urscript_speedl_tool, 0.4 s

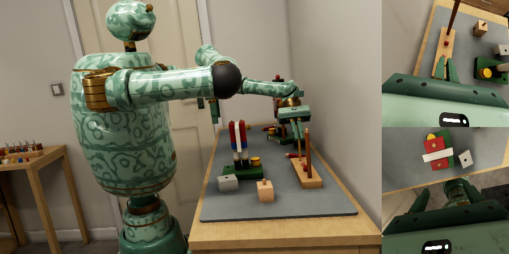R 58 215 1010, -1 100 0, -18 0 -98, 81. L 341 331 999, -11 70 -70, -99 0 16, 6. Base. Camera 1255, -4 23 97, 99 15 0

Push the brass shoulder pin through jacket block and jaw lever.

speedl(in_tool([0.000, 0.000, 0.000, 0.00, 0.00, 0.00]), a=5) # right
rq_move(67) # right
speedl(in_tool([0.092, 0.000, -0.089, 0.00, 0.00, 0.00]), a=5) # left
rq_move(255) # left
set_base([0.000, 0.000, 0.000])
